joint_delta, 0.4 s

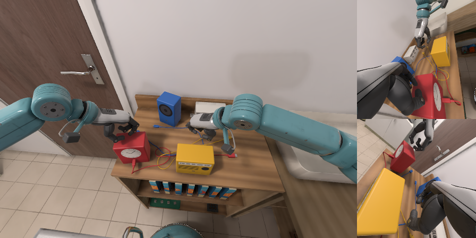R joints 69 35 -73 117 52 -66 13, 456 -43 111, 13 -7 -99, 46 89 0, 10, tips 18 29 106, 18 64 108, 6 43 74. L joints 38 65 -33 128 77 -65 6, 402 212 140, -10 -10 -99, -70 72 0, 4, tips 18 -33 106, 18 -61 108, 6 -43 74. Torso joints 290. Base. Head 6 49. Camera 153 8 543, 66 7 -75, 10 -100 0

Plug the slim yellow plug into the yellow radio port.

R455579538489457507592501t500500500i500500500m500500500 L501500500500500499500499t500500500i500500500m499500501 B500500500 E499500
